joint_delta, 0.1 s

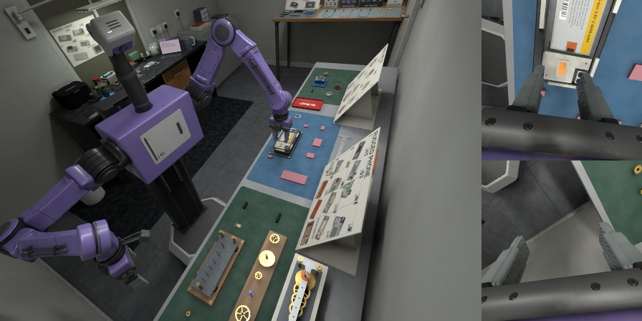R joints 148 99 43 127 43 130 -91, 368 -390 142, 0 0 -100, 97 -25 0, 94. L joints 158 22 -16 119 -13 -41 -75, 409 391 76, 0 0 -100, 99 16 0, 46. Torso joints 712. Base. Camera 836 -328 801, -50 49 -71, 79 60 -14

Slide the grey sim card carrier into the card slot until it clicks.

L498492506504506504512500 B500500500
